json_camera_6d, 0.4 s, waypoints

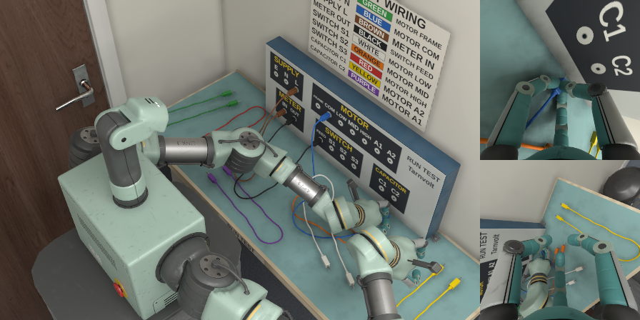R 385 229 1405, 56 24 79, -62 76 21, 30, tips 0 -23 146, 20 11 147, -20 11 147. L 390 156 1717, 64 9 76, 51 -79 -33, 4, tips 0 7 142, 11 -3 144, -12 -2 144. Base. Camera 1411, -3 -67 -75
{"right": {"position": [0.385, 0.229, 1.405], "rotation": [0.549, 0.610, -0.571, -0.618, 0.756, 0.214], "gripper": 0.030, "thumb": [0.000, -0.023, 0.146], "index": [0.020, 0.011, 0.147], "middle": [-0.020, 0.011, 0.147]}, "left": {"position": [0.390, 0.156, 1.717], "rotation": [-0.574, -0.605, 0.552, 0.513, -0.791, -0.334], "gripper": 0.004, "thumb": [0.000, 0.007, 0.142], "index": [0.011, -0.003, 0.144], "middle": [-0.012, -0.002, 0.144]}, "base": [0.000, 0.000, 0.000]}

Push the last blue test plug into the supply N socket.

{"right": {"position": [0.385, 0.229, 1.405], "rotation": [0.550, 0.609, -0.572, -0.618, 0.757, 0.213], "gripper": 0.030, "thumb": [0.000, -0.023, 0.146], "index": [0.020, 0.011, 0.147], "middle": [-0.020, 0.011, 0.147]}, "left": {"position": [0.385, 0.150, 1.708], "rotation": [-0.574, -0.605, 0.552, 0.513, -0.791, -0.334], "gripper": 0.026, "thumb": [0.000, -0.010, 0.130], "index": [-0.024, 0.012, 0.114], "middle": [0.024, 0.011, 0.114]}, "base": [0.000, 0.000, 0.000]}
